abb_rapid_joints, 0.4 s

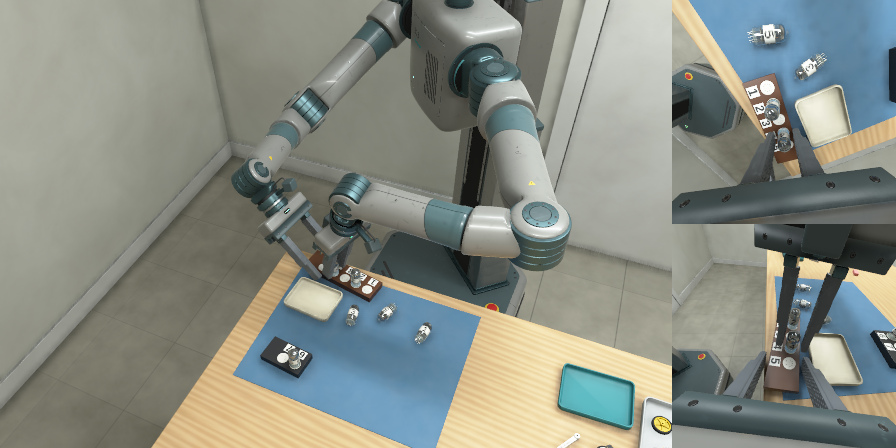R joints 62 -18 -59 54 -91 83 -68, 513 344 870, -46 59 -67, 79 61 0, 65. L joints 84 76 -87 121 -89 74 163, 499 378 892, 11 -22 -97, 88 48 -1, 33. Torso joints 659. Camera 713 1228 1891, -18 -69 -70, -95 30 -5
T_ROB_R: MoveAbsJ [62.0,-17.5,-58.6,53.6,-91.5,82.7,-67.7], vmax, fine, tool0;
T_ROB_R: g_MoveTo 64.6;
T_ROB_L: MoveAbsJ [83.7,75.9,-87.4,121.0,-89.1,74.2,163.4], vmax, fine, tool0;
T_ROB_L: g_MoveTo 32.8;
Set_torso [658.5];

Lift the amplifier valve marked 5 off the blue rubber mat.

T_ROB_R: MoveAbsJ [65.1,-16.6,-57.0,57.8,-89.7,84.7,-59.9], vmax, fine, tool0;
T_ROB_L: MoveAbsJ [90.9,76.4,-87.1,121.5,-84.3,79.9,161.3], vmax, fine, tool0;
Set_torso [657.3];
